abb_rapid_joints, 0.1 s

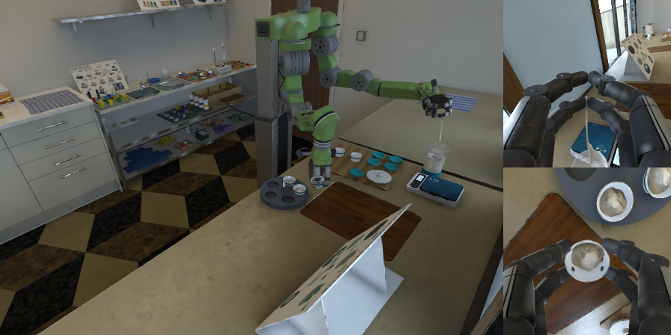R joints 51 -17 84 47 114 154 -60, 341 -519 102, -2 0 -100, -57 82 1, 30, tips 18 -23 146, 18 23 146, -18 24 146, -18 -24 146. L joints -7 18 62 15 -113 79 147, 679 -108 295, 28 -96 3, -92 -28 -26, 0, tips 18 7 146, 18 -6 145, -18 -7 146, -18 7 146. Torso joints 746. Base. Camera 630 -1421 759, -46 71 -54, 85 52 -5
T_ROB_R: MoveAbsJ [50.7,-16.6,84.3,46.9,114.3,153.6,-60.4], vmax, fine, tool0;
T_ROB_R: g_MoveTo 30.4;
T_ROB_R: Set_thumb [18.4,-23.0,146.1];
T_ROB_R: Set_index [18.4,23.4,145.8];
T_ROB_R: Set_middle [-18.4,24.1,145.8];
T_ROB_R: Set_ring [-18.4,-24.0,145.8];
T_ROB_L: MoveAbsJ [-6.9,17.8,61.9,15.3,-112.5,79.0,147.0], vmax, fine, tool0;
T_ROB_L: g_MoveTo 0.0;
T_ROB_L: Set_thumb [18.4,7.2,146.0];
T_ROB_L: Set_index [18.4,-6.2,145.5];
T_ROB_L: Set_middle [-18.4,-7.3,146.1];
T_ROB_L: Set_ring [-18.4,7.5,146.5];
Set_torso [746.4];
Set_base [0.0,0.0,0.0];

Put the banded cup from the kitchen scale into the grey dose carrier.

T_ROB_R: MoveAbsJ [57.8,-15.5,84.1,45.8,113.3,154.1,-59.9], vmax, fine, tool0;
T_ROB_R: g_MoveTo 15.9;
T_ROB_R: Set_thumb [18.3,-18.1,144.9];
T_ROB_R: Set_index [18.4,15.2,143.7];
T_ROB_R: Set_middle [-18.4,15.7,143.6];
T_ROB_R: Set_ring [-18.4,-15.4,143.7];
T_ROB_L: MoveAbsJ [-6.9,17.8,61.9,15.3,-112.5,78.9,147.0], vmax, fine, tool0;
T_ROB_L: Set_thumb [18.4,5.9,144.7];
T_ROB_L: Set_index [18.4,-3.1,144.3];
T_ROB_L: Set_middle [-18.4,-2.9,144.3];
T_ROB_L: Set_ring [-18.4,3.2,144.9];
Set_base [-0.1,-0.1,0.0];
